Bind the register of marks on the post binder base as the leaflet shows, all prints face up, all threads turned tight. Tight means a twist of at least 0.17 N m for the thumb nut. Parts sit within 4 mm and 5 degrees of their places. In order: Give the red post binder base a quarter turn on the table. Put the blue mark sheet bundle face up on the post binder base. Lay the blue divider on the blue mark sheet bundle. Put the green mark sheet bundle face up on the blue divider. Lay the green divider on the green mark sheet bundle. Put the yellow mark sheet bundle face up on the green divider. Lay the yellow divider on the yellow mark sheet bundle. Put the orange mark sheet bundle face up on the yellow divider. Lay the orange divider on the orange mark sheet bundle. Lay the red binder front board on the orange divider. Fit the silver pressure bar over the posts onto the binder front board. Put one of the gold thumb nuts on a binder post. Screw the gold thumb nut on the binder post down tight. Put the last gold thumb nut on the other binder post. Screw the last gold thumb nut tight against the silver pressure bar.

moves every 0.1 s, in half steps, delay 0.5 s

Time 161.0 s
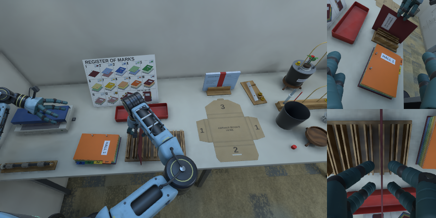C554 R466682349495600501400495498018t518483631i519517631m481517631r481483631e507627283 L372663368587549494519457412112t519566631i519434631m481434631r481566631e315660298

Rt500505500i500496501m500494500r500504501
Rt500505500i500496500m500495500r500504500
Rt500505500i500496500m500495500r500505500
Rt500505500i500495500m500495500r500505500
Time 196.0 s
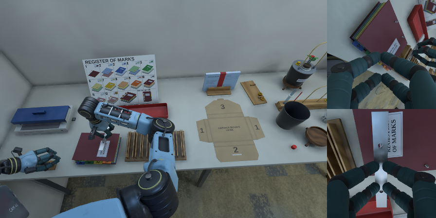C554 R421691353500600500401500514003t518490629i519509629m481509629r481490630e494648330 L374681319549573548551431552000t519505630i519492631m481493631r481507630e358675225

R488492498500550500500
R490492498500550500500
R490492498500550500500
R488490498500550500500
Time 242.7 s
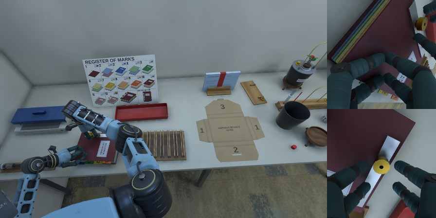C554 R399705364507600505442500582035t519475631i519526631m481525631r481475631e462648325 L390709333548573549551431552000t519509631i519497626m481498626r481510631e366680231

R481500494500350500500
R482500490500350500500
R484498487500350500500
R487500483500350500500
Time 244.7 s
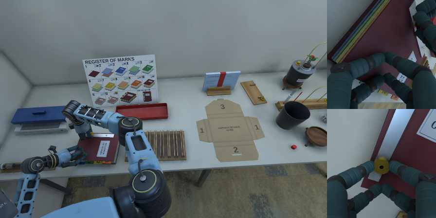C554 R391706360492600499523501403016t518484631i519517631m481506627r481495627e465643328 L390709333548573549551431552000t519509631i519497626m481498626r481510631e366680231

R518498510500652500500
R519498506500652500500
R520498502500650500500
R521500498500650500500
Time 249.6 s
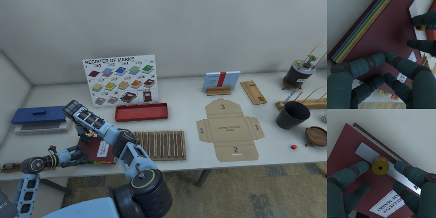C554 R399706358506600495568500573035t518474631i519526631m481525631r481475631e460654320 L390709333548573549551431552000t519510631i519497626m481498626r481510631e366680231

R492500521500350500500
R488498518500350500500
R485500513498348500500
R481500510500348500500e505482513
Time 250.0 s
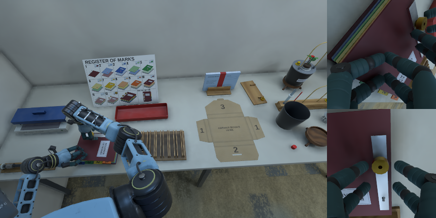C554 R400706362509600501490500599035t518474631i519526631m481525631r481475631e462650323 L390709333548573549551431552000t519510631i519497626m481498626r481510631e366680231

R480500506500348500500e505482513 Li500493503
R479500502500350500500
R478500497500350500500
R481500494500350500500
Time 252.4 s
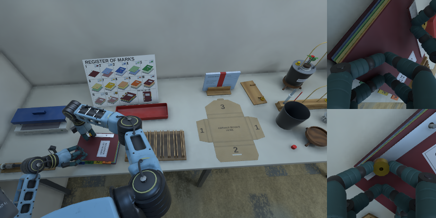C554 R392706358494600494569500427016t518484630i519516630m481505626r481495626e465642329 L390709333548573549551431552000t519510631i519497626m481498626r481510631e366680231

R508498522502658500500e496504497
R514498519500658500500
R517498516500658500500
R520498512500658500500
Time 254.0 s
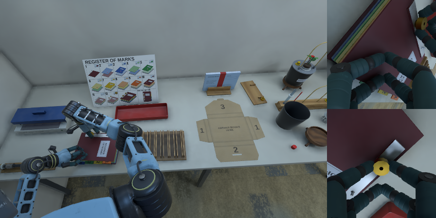C554 R399706363507600504456500590015t519484629i519516630m481505626r481495626e462649324 L390709334548573549551431552000t519509631i519497626m481498626r481510631e366680231

R485498483500658500500e489512485
R482498486500658500500t499520490i501468481m500479486r500521486
R481498492500660500500t500507497i500488495m500492496r500507496
R480498496500652500500t500499500i500501500m500501500r500499500 Li500494503
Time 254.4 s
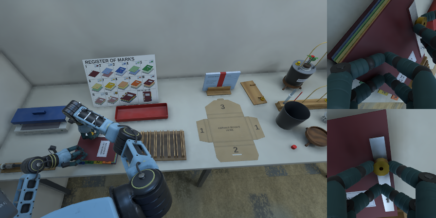C554 R399706360507600496541500591015t519484629i519516630m481505626r481495626e461652321 L390709334548573549551431552000t519509631i519497626m481498626r481510631e366680231

R486498497500610500500t501497500i500503500m500503500r500497500
R492498498500562500500t501496500i500505500m500505500r500496500
Rt500492501i500508500m500513503r500488503
Rt500491501i500507500m500514504r500486504
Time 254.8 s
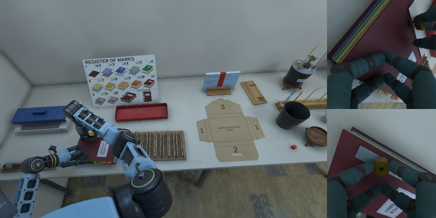C554 R397706357502600492597500526016t518484629i519516630m481505626r481495626e459655318 L390709334548573549551431552000t519509631i519497626m481498626r481510631e366680231

Rt500496501m500513504r500487504
Ri500502500m500509502r500491502
Rr500494501
hold
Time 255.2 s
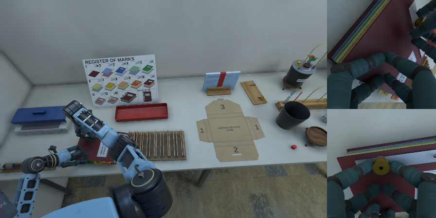C554 R395706357498600492598500478026t519479630i519521631m481511627r481490627e458656316 L390709334548573549551431552000t519509631i519497626m481498626r481510631e366680231

hold
hold
hold
R508500500500452500500
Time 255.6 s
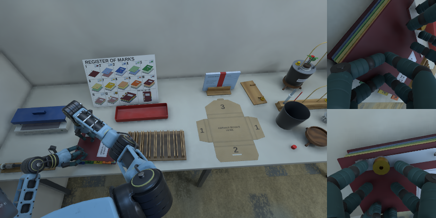C554 R395706357498600492597500477035t519474631i519526631m481523631r481477630e457656316 L390709334548573549551431552000t519510631i519497626m481498626r481510631e366680231

R515500499500404500500
R520500502500368500500
R522500504500354500500
R522500511498350500500e515480526
R520500514498348500500e515478526
R515500517498348500500
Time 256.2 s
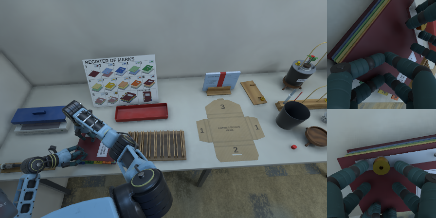C554 R395706357499600492599500489035t519474631i519526631m481525631r481475631e458656317 L390709334548573549551431552000t519510631i519497626m481498626r481510631e366680231

R510500519498348500500
R506500522500350500500
R501498523500350500500
R497498522500348500500
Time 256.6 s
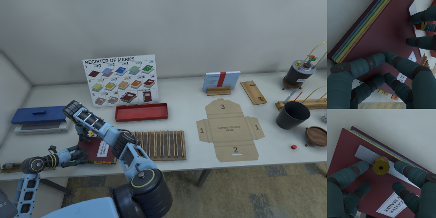C554 R399706358505600494576500565035t519474631i519526631m481525631r481475631e460653321 L390709334548573549551431552000t519510631i519497626m481498626r481510631e366680231

R494498521500348500500
R488500518498348500500
R485500515498348500500
R481500510500348500500e505480513
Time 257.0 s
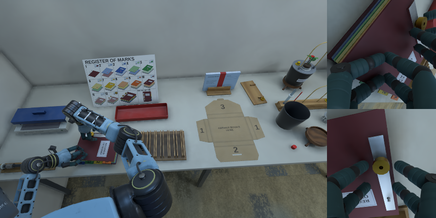C554 R400706361508600500502500600035t519474631i519526631m481525631r481475631e462650323 L390709334548573549551431552000t519510631i519497626m481498626r481510631e366680231

R480500506500348500500
R479500502500348500500
R480500498500350500500
R481500492500350500500
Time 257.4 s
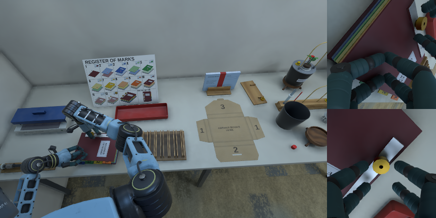C554 R399706365506600506426501567035t519474631i519526631m481525631r481475631e463648325 L390709334548573549551431552000t519510631i519497626m481498626r481510631e366680231

R482498488500348500500
R485498485500348500500
R487500483500356500500
R493500486500396500500
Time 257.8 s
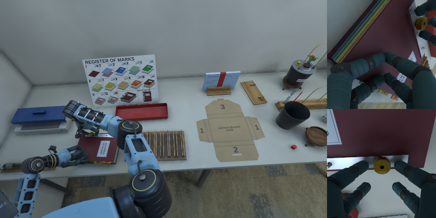C554 R395706366500600508401501488035t519474631i519526631m481525631r481475631e464645327 L390709334548573549551431552000t519510631i519497626m481498626r481510631e366680231

R496500491500442500500
hold
hold
hold
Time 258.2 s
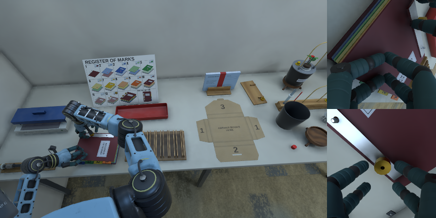C554 R392706364494600505444501417035t519474631i519526631m481525631r481475631e464644328 L390709334548573549551431552000t519510631i519497626m481498626r481510631e366680231

hold
hold
Lt500497499
hold
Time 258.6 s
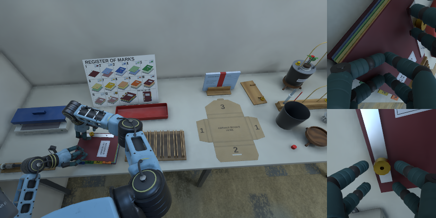C554 R391706362492600503476501403035t519474631i519526631m481525631r481475631e464644328 L390709334548573549551431552000t519510631i519497626m481498626r481510631e366680231

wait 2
R500498500498498502500
Rt500505500i500495500m500495500r500505500
Rt500512500i500489500m500489500r500511500
Ri500489500
Rt500503499i500495499m500495499r500505499 Lt500498500
Rt500512494i500479491m500481491r500519491
Rt500523487i500464478m500467479r500533479
R502500500500508500500t500529483i500457470m500463473r500537473 Lt500498499
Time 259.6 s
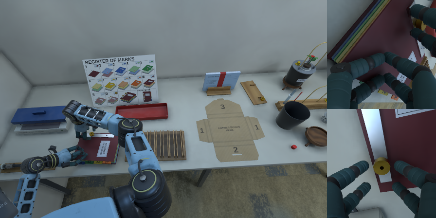C554 R391706362492600502476500403031t519477631i519524631m481523631r481477631e464644328 L390709334548573549551431552000t519509631i519497626m481498626r481510631e366680231

R503498505500548500500i500457470m500471478r500529478
R506498511500592500500t499529484i500456468m500470477r500530477
R509498516500628500500e498502498
R513498517500644500500e496502497
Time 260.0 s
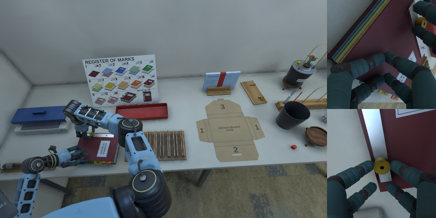C554 R391706362492600502476500403018t519483630i519518631m481508627r481491627e464644328 L390709334548573549551431552000t519509631i519497626m481498626r481510631e366680231

R515498515502650500500e496504497
R518498512502652500500
R519498508502652500500t500526485i500457469m500471477
R521498506500648500500
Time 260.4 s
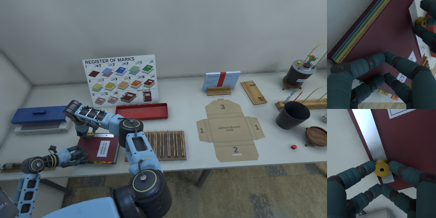C554 R393706363493600504449499414015t519486629i519517630m481504625r481495626e465645328 L390709334548573549551431552000t519509631i519497626m481498626r481510631e366680231

R518500504500622500500t500526486i500458470m500472478r500529478
R514498503500590498500
R509498504502552498500
hold
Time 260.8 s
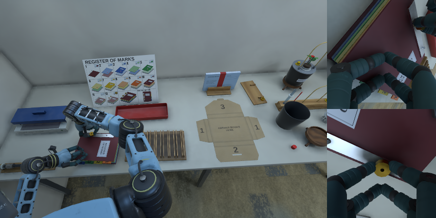C554 R395706365498600508402499479015t518486629i519517630m481504626r481495626e465646327 L390709334548573549551431552000t519509631i519497626m481498626r481510631e366680231

hold
R505500503500504500500
Ri500458471m500472479r500528479
hold
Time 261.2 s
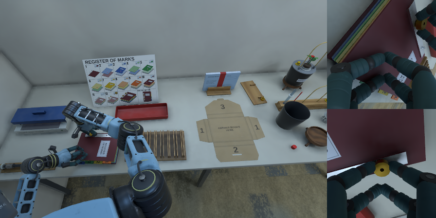C554 R397706365503600507409500541015t518486629i519517630m481504626r481495626e463648326 L390709334548573549551431552000t519509631i519497626m481498626r481510631e366680231

R506500501500526500500
R511500496500570500500
R513500495500588500500
R509500496500568500500t501526486i499459471m500473480r500528480
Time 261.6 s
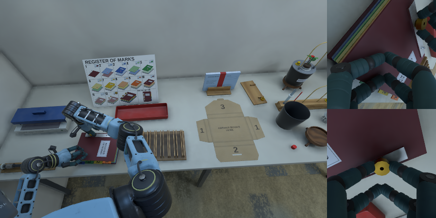C554 R398706365504600508412499547015t518485629i519517630m481504626r481495626e464648326 L390709334548573549551431552000t519509631i519497626m481498626r481510631e366680231

hold
hold
hold
R502500500i499460472r500527480
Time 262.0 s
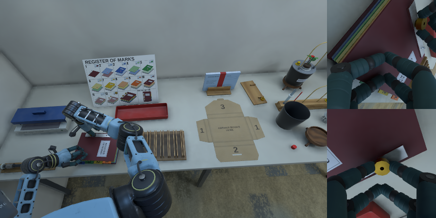C554 R398706364505600507423499564015t518485629i519517630m481504626r481495626e463649325 L390709334548573549551431552000t519509631i519497626m481498626r481510631e366680231

R502500500500506498500t501525487i499460473m500474481
R505500497500526498500
R505500495500544500500
R505500495500544500500e498498500
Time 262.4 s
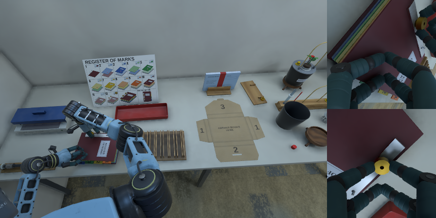C554 R399706364506600505438499579015t518485629i519517630m481505626r481495626e463649325 L390709334548573549551431552000t519509631i519497626m481498626r481510631e366680231

Ri499460473r500526481 Lr500497498
Ri499460473
Rt501524488i498462474m500475482
Ri498463475r500525482 Lr500497499
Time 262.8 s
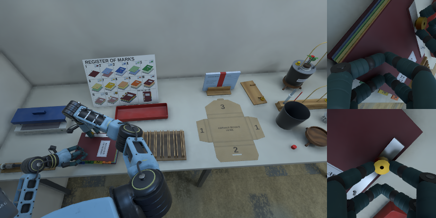C554 R399706364507600505446500584016t517485629i519517630m481505626r481495626e463650324 L390709334548573549551431552000t519509631i519497626m481498626r481510631e366680231

Rt501523488i498463475
Rt500512495i499479490m500487492r500514492
Rt499500500i500499500m500500501r500501500
Rt500498500i500502500m500502500r500498500
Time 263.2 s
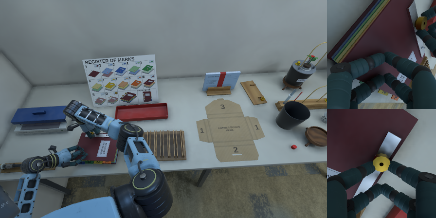C554 R401706364508600504457500591014t518485629i519515630m481505626r481495626e463649325 L390709334548573549551431552000t519509631i519497626m481498626r481510631e366680231

Rt500497500i500503500m500502500r500497500
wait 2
R498494498t501494500i500506500m500511502r500489502
R500482498t501492501i500508500m500514503r500487503
R500466498m500514503r500486503 L501498496
